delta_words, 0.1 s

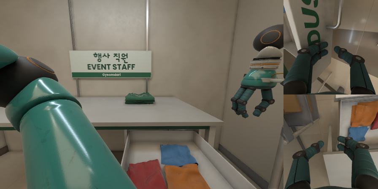R 386 113 326, 0 99 10, -100 0 1, 35, tips 0 -27 146, 12 25 147, -12 25 147. L 7 337 158, 1 84 55, 0 55 -84, 15, tips 0 17 146, 12 -15 147, -12 -14 146. Base. Head 0 9. Camera 1021, 0 15 99, 100 0 0

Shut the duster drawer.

R right 0 open 1t500501500i500500500m500500500 L down 1 away 7 tipaway 1 open 2t500500500i500499500m500498501 E499500
